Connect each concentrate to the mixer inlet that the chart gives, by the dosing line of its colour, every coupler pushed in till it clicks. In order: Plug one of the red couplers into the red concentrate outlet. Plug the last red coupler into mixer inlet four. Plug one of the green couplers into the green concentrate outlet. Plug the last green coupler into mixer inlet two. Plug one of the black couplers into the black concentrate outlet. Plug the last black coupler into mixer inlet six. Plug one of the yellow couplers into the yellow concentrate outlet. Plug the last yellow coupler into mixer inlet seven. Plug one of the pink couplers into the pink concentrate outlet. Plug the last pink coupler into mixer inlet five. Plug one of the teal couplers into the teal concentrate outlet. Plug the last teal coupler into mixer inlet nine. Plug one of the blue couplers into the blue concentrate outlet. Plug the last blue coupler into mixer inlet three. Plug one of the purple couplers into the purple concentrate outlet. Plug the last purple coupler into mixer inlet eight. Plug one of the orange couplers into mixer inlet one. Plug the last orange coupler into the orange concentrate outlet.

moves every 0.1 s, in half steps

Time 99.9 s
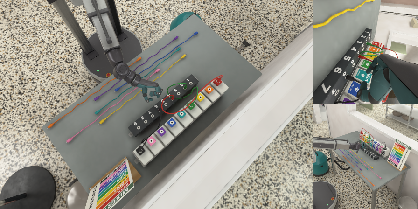C574 R502707315533551420591505541008t517528604i518567605m506535583r492530574l482531565e453673363

R418432500518534507500t500502500m500501503r500501506
R396458472521544510500m500501502l500501504
R387480455521552508500m500501502
R384490447520558505500
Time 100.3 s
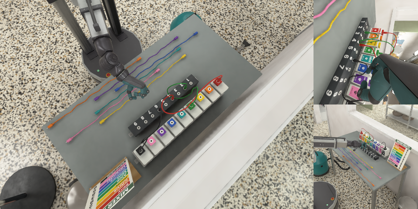C574 R479699310505563423599506511007t517529604i518567605m506536586r492531578l482532570e444659367

R386494445518562503500
R384498445514564501500
R384502443510564497500
R384508443504564494500
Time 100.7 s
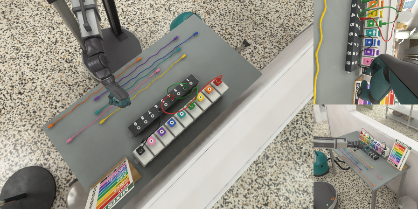C574 R454699300474571434595505468007t517529604i518567605m506536587r492531578l482532570e436656364

R384516443501562492500
R390528446499556492500
R399552450501550492500
R417578460501542492500
